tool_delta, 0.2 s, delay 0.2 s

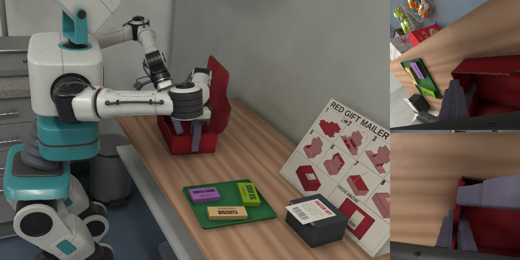R 69 719 1278, 1 100 0, -29 0 96, 8. L 11 656 1271, 41 77 -49, -6 56 83, 0. Base. Camera 748, 5 45 89, 100 -10 0

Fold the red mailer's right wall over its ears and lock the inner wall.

R501501517500501500492 L508515521500500500501 B500500500
